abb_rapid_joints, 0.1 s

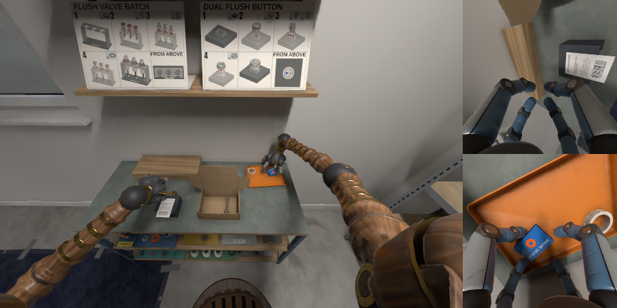R joints 39 64 -88 47 75 -71 -10, 823 -400 36, 3 10 -99, 95 31 6, 88, tips 0 -54 179, 54 0 178, 0 54 179, -54 0 178. L joints 85 52 -108 135 15 -81 82, 626 308 235, 68 9 -73, -60 -51 -62, 32, tips 0 26 179, 25 0 178, 0 -26 179, -26 0 179. Torso joints 447. Base. Camera 119 -11 916, 71 -9 -70, -13 -99 0
T_ROB_R: MoveAbsJ [39.1,63.7,-87.7,46.9,74.6,-71.3,-9.8], vmax, fine, tool0;
T_ROB_R: g_MoveTo 87.9;
T_ROB_R: Set_thumb [0.0,-53.7,178.8];
T_ROB_R: Set_index [53.6,-0.1,178.4];
T_ROB_R: Set_middle [0.3,53.8,178.8];
T_ROB_R: Set_ring [-53.6,0.0,178.4];
T_ROB_L: MoveAbsJ [84.5,51.9,-108.1,135.0,14.5,-81.2,81.7], vmax, fine, tool0;
T_ROB_L: g_MoveTo 31.8;
T_ROB_L: Set_thumb [0.0,25.6,178.9];
T_ROB_L: Set_index [25.5,0.0,178.4];
T_ROB_L: Set_middle [0.0,-25.8,178.8];
T_ROB_L: Set_ring [-25.7,0.0,178.8];
Set_torso [447.4];
Set_base [0.0,0.0,0.0];

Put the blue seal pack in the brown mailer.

T_ROB_R: MoveAbsJ [39.0,64.3,-89.9,48.6,71.5,-72.5,-6.3], vmax, fine, tool0;
T_ROB_R: g_MoveTo 87.8;
T_ROB_R: Set_index [53.7,-0.1,178.4];
T_ROB_R: Set_middle [0.3,53.9,178.8];
T_ROB_L: g_MoveTo 31.9;
T_ROB_L: Set_thumb [0.0,25.8,178.9];
T_ROB_L: Set_index [25.8,0.0,178.6];
T_ROB_L: Set_middle [0.0,-26.2,178.4];
T_ROB_L: Set_ring [-26.0,0.0,178.4];
Set_base [-0.1,0.2,0.0];
